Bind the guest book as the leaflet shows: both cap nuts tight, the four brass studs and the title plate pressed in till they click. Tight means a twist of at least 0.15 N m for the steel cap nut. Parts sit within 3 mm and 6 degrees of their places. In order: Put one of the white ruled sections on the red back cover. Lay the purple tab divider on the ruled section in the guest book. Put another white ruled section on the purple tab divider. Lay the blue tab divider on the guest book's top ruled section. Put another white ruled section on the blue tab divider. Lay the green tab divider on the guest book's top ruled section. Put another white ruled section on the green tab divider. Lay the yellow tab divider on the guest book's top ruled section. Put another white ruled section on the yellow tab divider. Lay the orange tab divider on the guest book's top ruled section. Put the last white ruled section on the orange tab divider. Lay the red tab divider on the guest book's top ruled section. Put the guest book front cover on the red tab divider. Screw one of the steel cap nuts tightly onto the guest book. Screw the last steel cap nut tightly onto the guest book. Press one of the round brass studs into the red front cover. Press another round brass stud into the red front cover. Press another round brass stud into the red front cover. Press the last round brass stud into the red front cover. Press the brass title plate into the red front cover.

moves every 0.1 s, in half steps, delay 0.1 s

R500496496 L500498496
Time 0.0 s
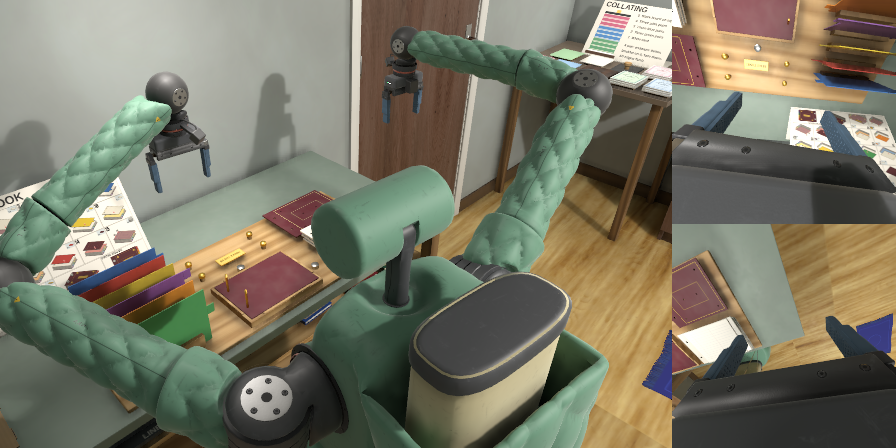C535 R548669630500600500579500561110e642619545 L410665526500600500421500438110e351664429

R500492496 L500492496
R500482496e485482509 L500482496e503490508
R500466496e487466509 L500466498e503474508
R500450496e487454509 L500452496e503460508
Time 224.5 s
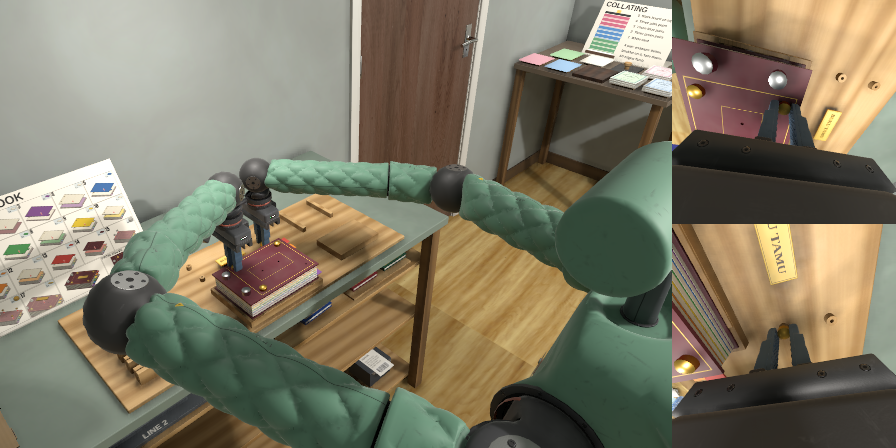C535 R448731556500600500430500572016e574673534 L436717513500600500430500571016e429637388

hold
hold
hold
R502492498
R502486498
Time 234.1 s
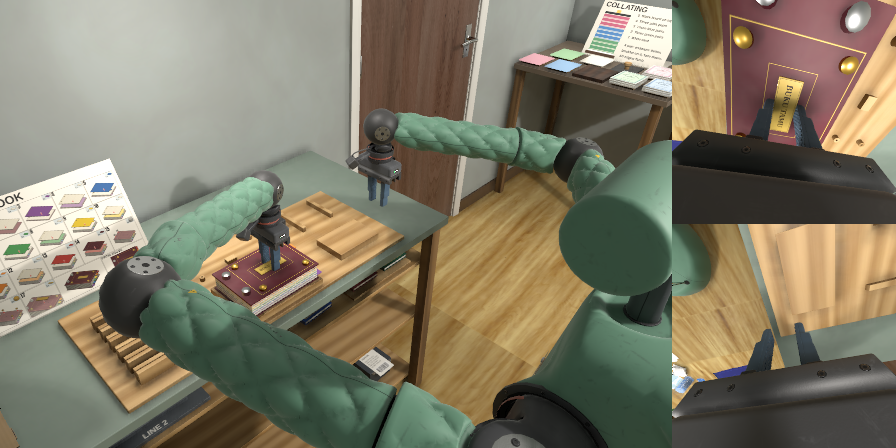C535 R527700560500600500430500572030e652663550 L458718515500600500429500571029e432636393

hold
L502496498500500500515
hold
hold
hold
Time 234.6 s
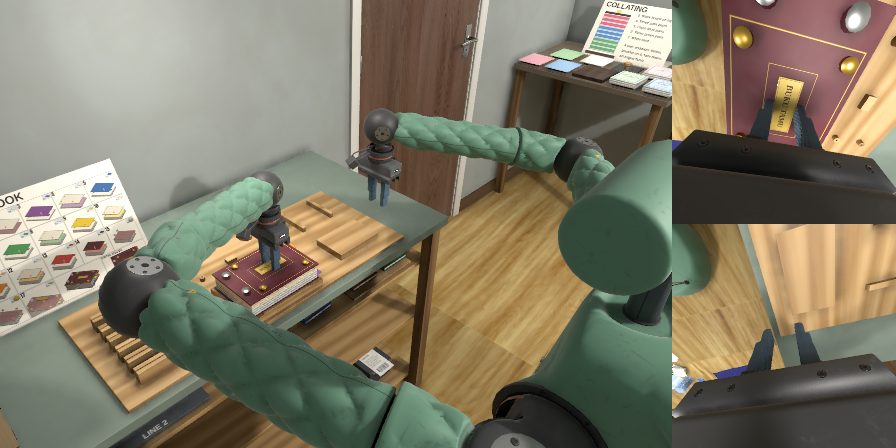C535 R527699560500600500430500572030e652663550 L458718515500600500429500571033e432636393

hold
L498490496
L498482496
L493466482
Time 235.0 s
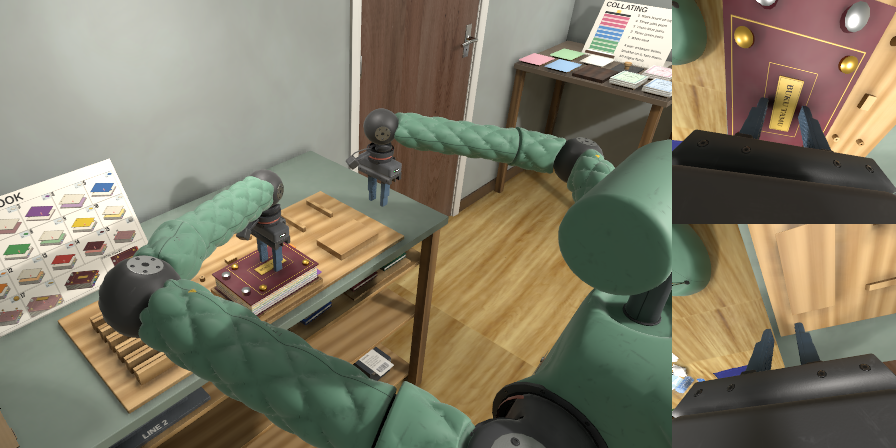C535 R527699560500600500430500572030e652663550 L458717515500600500429500571044e432636393

L486456465
L472450438e481480453
L462458414e471484428
L455462401e468490416
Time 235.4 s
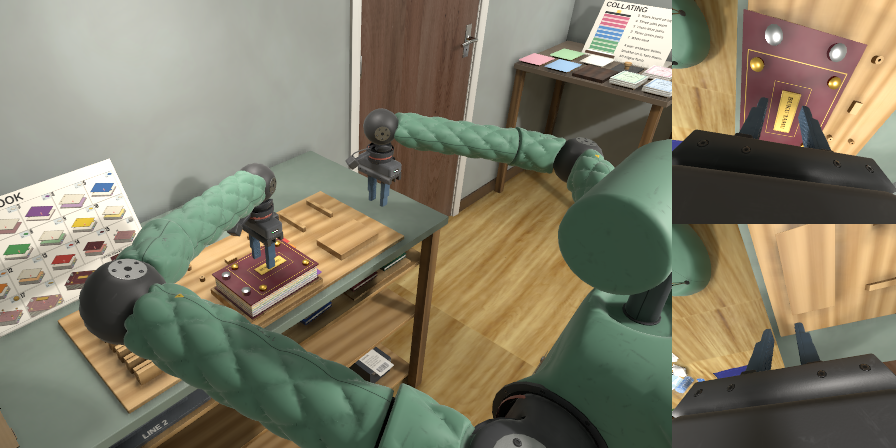C535 R527699560500600500430500572030e652663550 L454709506500600500429500571044e429631386

L451466393e468496408
L451468393500502500500e472496408
L451466393e476496403
L451468393e480498403
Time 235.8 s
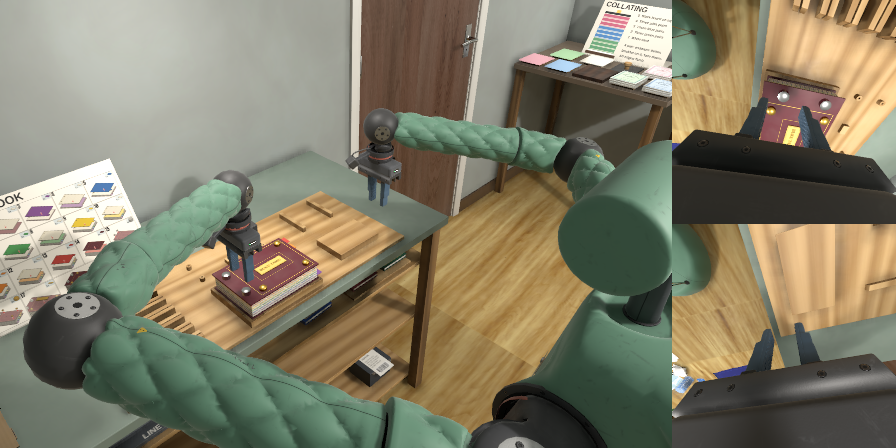C535 R527699560500600500430500572030e652663550 L444702485500600500430499571044e422628364

L451466395e484502405
L456468405e488502415
L467476424e494502438
L479484451
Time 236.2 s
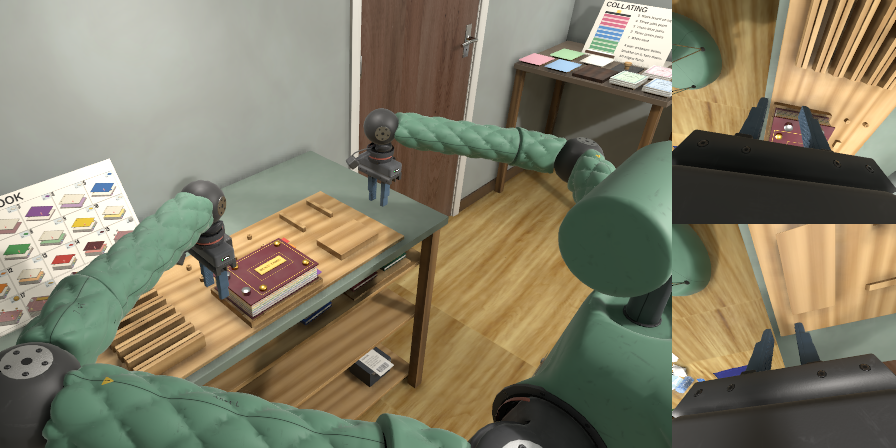C535 R527699560500600500430500572030e652663550 L435696465500600501430499571044e418626342

L488490475
L497496490
hold
hold
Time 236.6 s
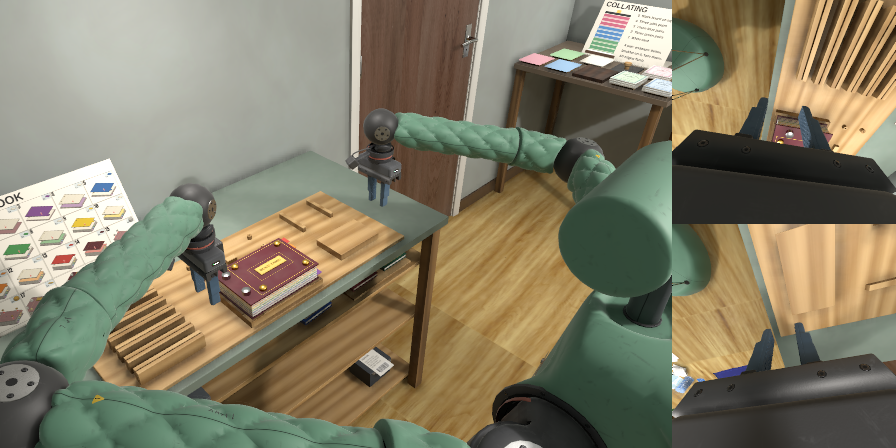C535 R527700560500600500430500572030e652663550 L433695461500600500430500571044e418626335

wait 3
L500496496
hold
hold
L500498498
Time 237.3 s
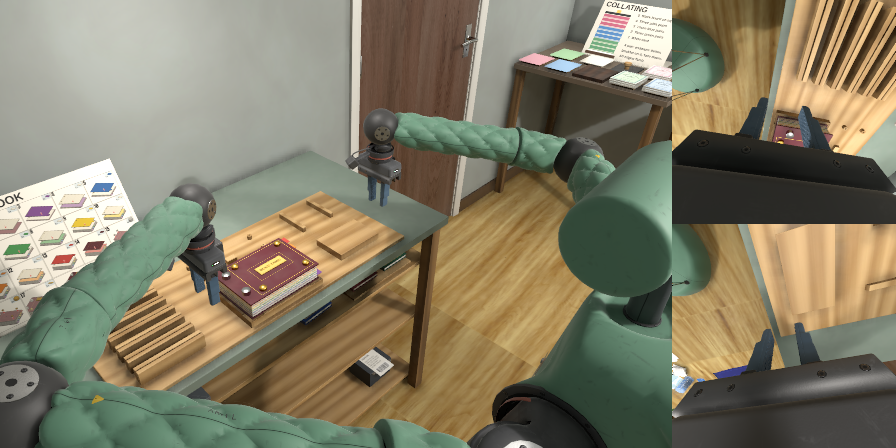C535 R527699560500600500430500572030e652663550 L433695460500600500430500571044e418626335

hold
hold
hold
hold
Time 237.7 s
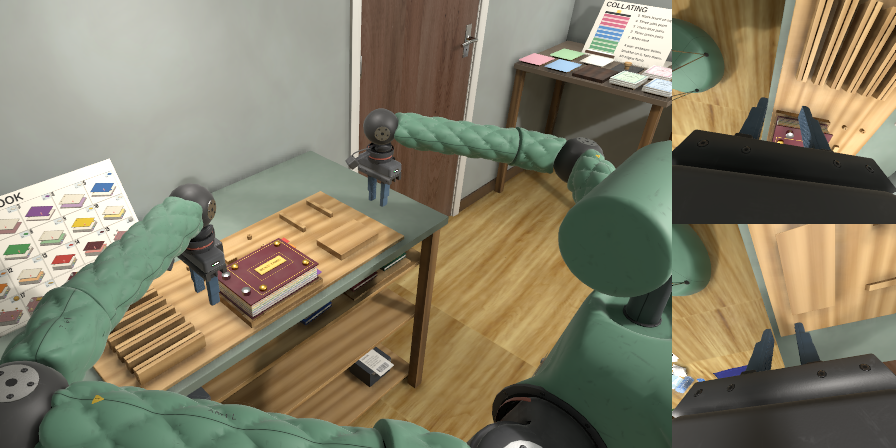C535 R527699560500600500430500572030e652663550 L433695460500600500430500571044e418626335

hold
hold
hold
hold
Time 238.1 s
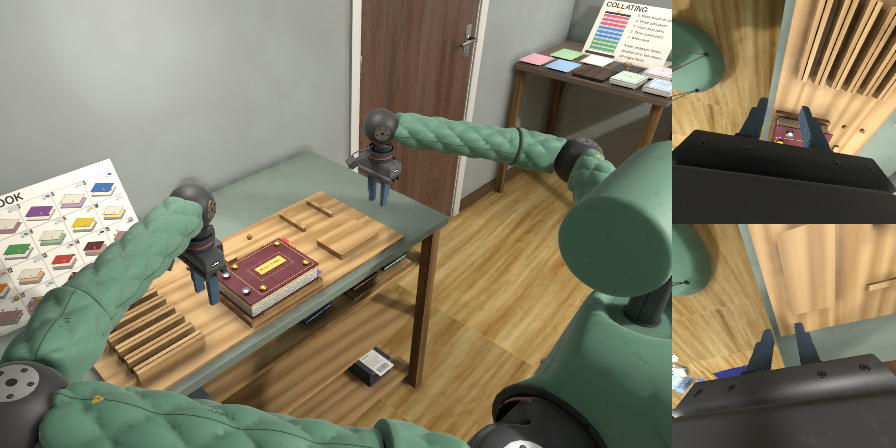C535 R527699560500600500430500572030e652663550 L433695460500600500430500571044e418626335

done
